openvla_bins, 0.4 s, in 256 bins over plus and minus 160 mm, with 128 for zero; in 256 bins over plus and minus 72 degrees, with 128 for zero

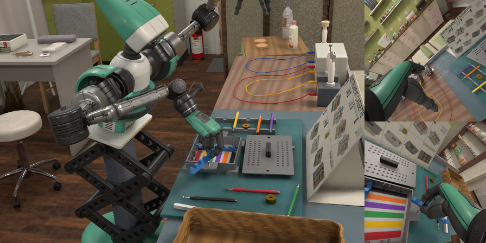R 90 92 1340, 8 90 42, 82 18 -55, 4, tips 16 38 124, 24 57 125, 7 57 125, -10 42 56, -22 42 51. L 266 -419 1662, 8 90 43, -92 -9 37, 96, tips 15 12 123, 21 -106 124, 4 -106 125, -13 -107 122, -28 -104 102. Base. Camera 765, -8 -90 -43

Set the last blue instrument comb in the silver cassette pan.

122 123 141 125 83 108 0 128 128 128 128 128 128 128 128 128 128 128 128 128 128 128 128 128 128 128 128 128 255 128 128 128 128 128 128 128 128 128 128 128 128 128 128 128 128 128 128
